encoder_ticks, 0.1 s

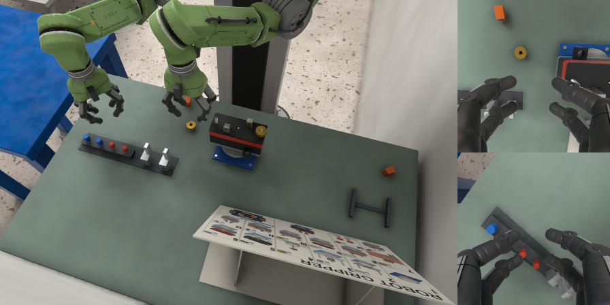R joints 10 -15 46 78 126 139 -20, 452 -267 910, 0 0 -100, -72 70 -1, 29, tips 19 -23 146, 18 22 146, -18 22 147, -18 -23 147. L joints -36 -5 39 82 111 158 58, 403 -34 949, 0 1 -100, -1 100 1, 42, tips 18 29 146, 18 -29 147, -18 -29 146, -18 29 146. Torso joints 800. Base. Camera 834 206 1603, -46 -15 -88, -30 95 -1
2166,1883,2568,2931,3487,3630,1825,29,19,-23,146,18,22,146,-18,22,147,-18,-23,147,1638,1987,2494,2984,3309,3842,2709,42,18,29,146,18,-29,147,-18,-29,146,-18,29,146,800,0,0,2048

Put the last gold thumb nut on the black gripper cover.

2166,1883,2568,2931,3487,3631,1825,29,18,-23,146,18,23,146,-18,23,146,-18,-23,146,1592,2060,2313,3039,3435,3702,2878,42,18,29,146,18,-29,146,-18,-29,146,-18,29,146,800,0,0,2048
